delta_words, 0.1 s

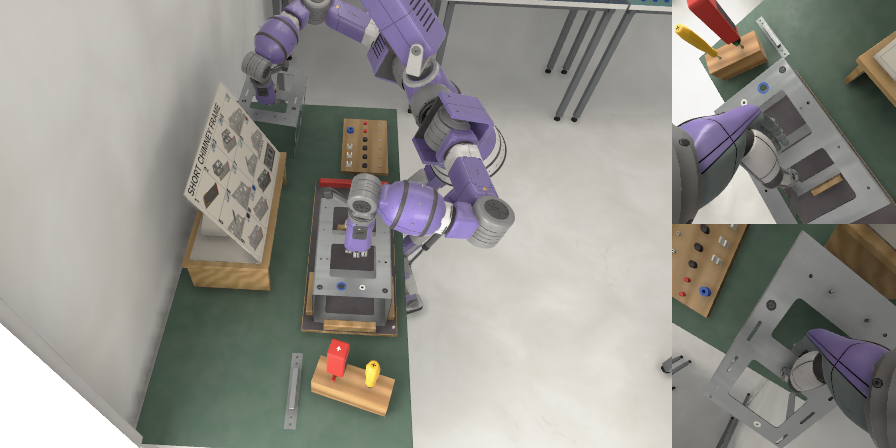R -185 1021 1396, 7 39 92, -2 92 -39, 0, tips 17 61 116, 20 69 124, 4 68 125, -12 68 121. L 71 1012 770, 3 74 67, 4 -67 74, 40, tips 15 -19 124, 21 -75 125, 4 -74 126, -13 -75 121. Base. Camera 1211, 2 78 62, 100 -3 0

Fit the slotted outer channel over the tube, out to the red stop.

R right 1 up 4 near 1 tipaway 0t504523482i500475491m501486494r501496499 L right 0t500500500i500500500m500499500r500500500 B500500500
